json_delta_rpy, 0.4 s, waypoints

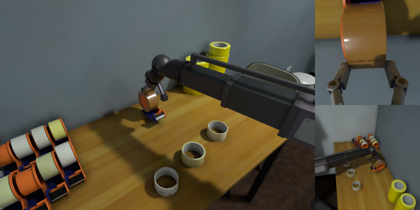R 519 714 148, 38 38 -84, -71 70 0, 48. Camera -179 539 609, 78 15 -60, 18 -98 -2

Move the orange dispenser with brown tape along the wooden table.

{"arm": {"position": {"x": 4.5, "y": -3.2, "z": -0.3}, "rotation": {"roll": 0.0, "pitch": -0.2, "yaw": 0.0}, "grip": 0.56}}
